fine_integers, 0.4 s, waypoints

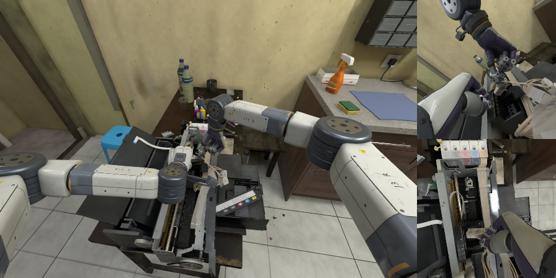R 596 32 940, -43 56 -71, 50 -50 -70, 0, tips 16 40 125, 16 53 126, 6 45 63, -11 43 56, -22 42 51. L 545 85 948, 43 7 -90, -90 7 -42, 0, tips 14 -40 123, 17 -52 125, 6 -44 68, -10 -41 60, -21 -41 55. Base. Camera 133 1 1450, 74 1 -68, 1 -100 0
59574,3223,94036,-22104,-8650,2695,0,1637,3989,12500,1630,5312,12607,622,4515,6275,-1053,4262,5560,-2215,4209,5065,54545,8485,94790,-18891,19962,-3500,0,1446,-4036,12333,1702,-5191,12524,642,-4388,6759,-1024,-4143,6024,-2147,-4058,5456,0,0,0

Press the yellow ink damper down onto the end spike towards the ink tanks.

59574,3223,94036,-22110,-8713,2688,0,1678,5841,11784,1945,3420,11783,623,4506,6234,-982,4218,5607,-2164,4179,5097,55549,8093,94790,-19457,20134,-3855,495,1458,-3104,12315,1650,-6289,12574,641,-4386,7377,-1022,-4241,6341,-2127,-4002,5747,-1,-47,2
